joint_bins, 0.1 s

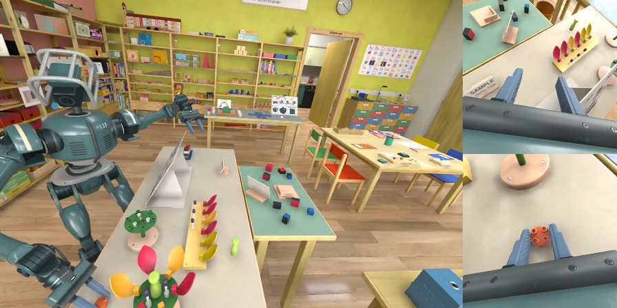R joints 60 42 -65 68 -105 37 -7, 687 -258 22, 67 34 -66, 44 -90 -1, 31. L joints 75 100 -42 121 -84 70 17, 415 410 329, 74 -11 -67, -15 -99 -1, 56. Torso joints 269. Base. Camera 1143 -323 695, -50 75 -44, 81 59 9

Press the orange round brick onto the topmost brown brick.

128 128 128 128 129 128 127 0 128 128 128 128 128 128 128 129 128 128 128 128
